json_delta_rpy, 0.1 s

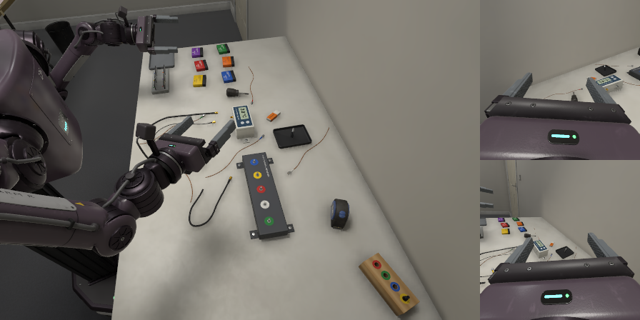R 445 -229 303, 81 59 -7, 58 -76 30, 110. L 500 272 268, 93 -36 -7, -36 -84 -40, 110. Base. Camera 346 -647 709, 23 58 -78, 91 -41 -3

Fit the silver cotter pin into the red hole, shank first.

{"right": {"position": {"x": 1.9, "y": -2.5, "z": -0.1}, "rotation": {"roll": 0.0, "pitch": 0.0, "yaw": -0.5}}}
